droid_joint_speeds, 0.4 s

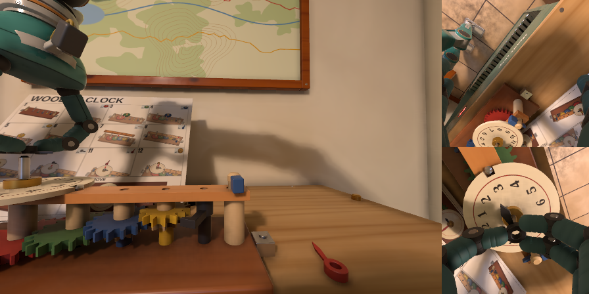R joints 130 7 -82 59 -58 88 101, 375 202 116, -7 4 -100, -92 39 8, 9, tips 0 -15 129, 12 11 131, -12 11 131. L joints 63 122 -29 123 126 -96 -112, 276 392 165, 0 1 -100, 81 59 0, 126, tips 0 75 146, 12 -74 147, -12 -74 147. Torso joints 473. Base. Camera 197 -6 121, 100 -6 2, -6 -100 0

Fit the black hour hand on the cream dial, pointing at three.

[-0.03, 0.00, -0.02, 0.03, -0.02, -0.03, 0.01, 1.00, 0.000, 0.000, 0.000, 0.000, 0.000, 0.000, 0.000, 0.000, 0.000, 0.00, 0.00, 0.00, 0.00, 0.00, 0.00, 0.00, 0.00, 0.000, 0.000, 0.000, 0.000, 0.000, 0.000, 0.000, 0.000, 0.000, 0.000, 0.000, 0.000, 0.000]
